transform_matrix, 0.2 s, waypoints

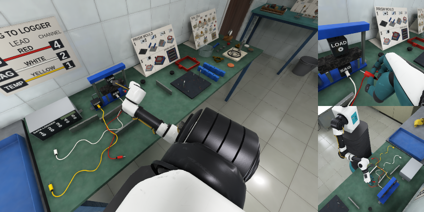R 512 -415 128, 53 12 -84, 37 -92 11, 0, tips 18 36 105, 18 58 107, 7 45 63, -10 43 56, -22 42 51. Base. Head -55 51. Camera 36 -67 703, 36 -51 -78, -82 -57 0
matrix: 0.758 0.374 0.534 0.512 0.372 -0.921 0.116 -0.415 0.536 0.110 -0.837 0.128; gripper: 0.000; thumb: 0.018 0.036 0.105; index: 0.018 0.058 0.107; middle: 0.007 0.045 0.063; ring: -0.010 0.043 0.056; little: -0.022 0.042 0.051
base: 0.000 0.000 0.000
head: -0.959 0.891

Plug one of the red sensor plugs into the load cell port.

matrix: 0.794 0.222 0.566 0.525 0.251 -0.967 0.027 -0.410 0.553 0.121 -0.824 0.133; thumb: 0.020 0.049 0.098; index: 0.021 0.045 0.099; ring: -0.010 0.044 0.055; little: -0.021 0.041 0.051
head: -0.957 0.891
